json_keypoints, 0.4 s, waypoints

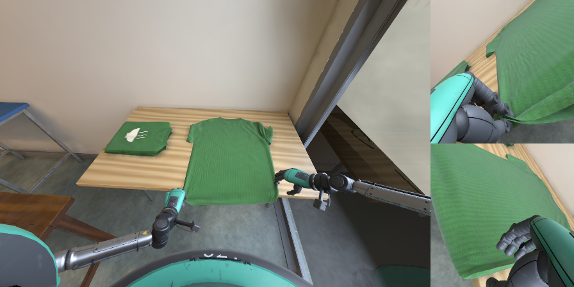R 393 -278 876, 7 7 -99, 68 73 10, 41, tips 15 19 124, 21 75 125, 4 75 125, -13 76 121, -27 77 109. L 345 162 819, 34 1 -94, -94 0 -34, 0, tips 14 -40 124, 22 -51 126, 5 -51 127, -12 -47 121, -28 -49 109. Base. Head 3 46. Camera 85 4 1465, 69 4 -72, 5 -100 0
{"right": {"points": [384.9, -287.2, 995.0, 372.3, -300.5, 872.5, 413.9, -256.1, 878.7], "thumb": [14.7, 18.8, 124.3], "index": [21.0, 74.8, 125.3], "middle": [4.0, 75.2, 125.5], "ring": [-12.9, 75.9, 121.3], "little": [-27.1, 77.3, 109.1]}, "left": {"points": [304.0, 160.1, 931.9, 336.0, 161.8, 815.8, 354.7, 161.7, 822.7], "thumb": [13.8, -40.3, 124.4], "index": [22.3, -50.5, 125.7], "middle": [4.6, -51.1, 126.8], "ring": [-12.4, -47.3, 121.3], "little": [-27.8, -48.6, 109.2]}, "base": [0.0, 0.0, 0.000], "head": [0.051, 0.798]}

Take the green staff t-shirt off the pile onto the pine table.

{"right": {"points": [406.3, -276.4, 977.4, 398.0, -304.0, 856.9, 413.8, -244.8, 857.8], "thumb": [14.8, 18.6, 124.3], "index": [21.0, 74.9, 125.2], "middle": [4.0, 75.2, 125.4], "ring": [-12.9, 76.0, 121.3], "little": [-27.2, 77.4, 109.1]}, "left": {"points": [304.0, 160.1, 931.9, 336.0, 161.8, 815.8, 354.8, 161.8, 822.7], "thumb": [21.7, -82.5, 98.7], "index": [17.4, -24.9, 111.7], "middle": [5.2, -36.5, 118.4], "ring": [-12.4, -47.2, 121.3]}}
